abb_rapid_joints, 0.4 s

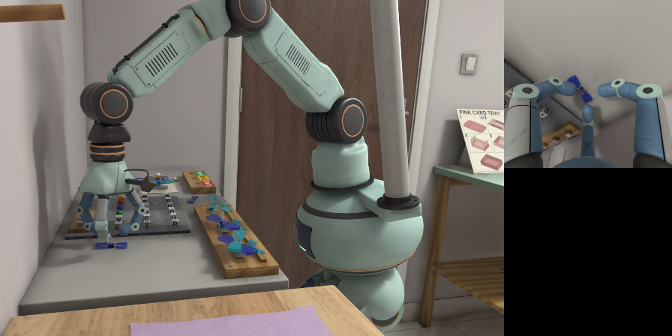R joints -27 36 85 -7 49 1, 482 259 27, 0 0 -100, 87 49 0, 35, tips 0 -27 133, 21 12 132, -21 12 133. Torso joints 177. Base. Camera 333 1022 314, -15 -97 -19, -99 14 4
MoveAbsJ [-27.1,36.0,85.3,-6.5,49.0,1.3], vmax, fine, tool0;
g_MoveTo 34.7;
Set_thumb [0.0,-27.4,133.0];
Set_index [21.0,12.0,132.3];
Set_middle [-21.3,12.1,132.5];
Set_torso [176.5];
Set_base [0.0,0.0,0.0];

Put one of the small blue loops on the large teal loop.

MoveAbsJ [-26.6,35.6,85.9,-6.6,48.8,39.0], vmax, fine, tool0;
g_MoveTo 22.4;
Set_thumb [0.0,-24.4,132.8];
Set_index [20.5,11.8,132.2];
Set_middle [-20.7,11.9,132.4];
Set_base [-0.2,0.0,0.0];
